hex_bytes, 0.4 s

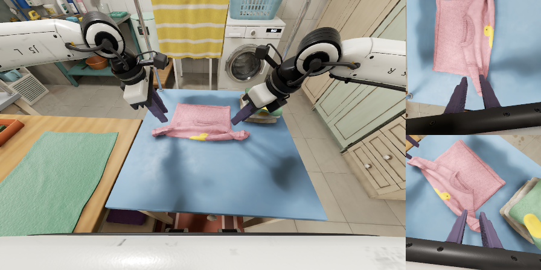R 127 338 334, -30 92 26, 82 11 56, 30. L -140 336 353, 18 97 19, 12 17 -98, 30. Base. Head 0 52. Camera 1227, 0 79 61, 100 0 0

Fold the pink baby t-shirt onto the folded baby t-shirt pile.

8867BF81B89D72D48FC3B89B7D480773986975AC47800800800800800
